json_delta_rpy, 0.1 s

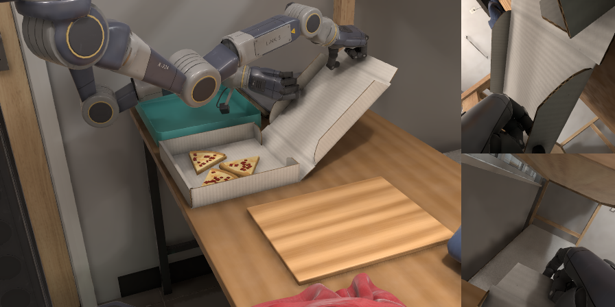R 770 67 202, 34 30 -89, 93 2 36, 34, tips 15 13 109, 15 81 111, 7 43 75, -10 40 66, -21 39 60. L 657 120 130, 98 13 -13, -11 99 12, 0, tips 17 -37 106, 19 -51 108, 7 -45 63, -10 -43 56, -22 -41 51. Base. Camera 48 -1061 621, 29 84 -46, 94 -35 -5

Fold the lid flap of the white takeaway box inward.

{"right": {"position": {"x": -1.0, "y": 0.2, "z": -0.1}, "rotation": {"roll": 0.2, "pitch": -4.0, "yaw": 0.0}, "grip": 0.35}}
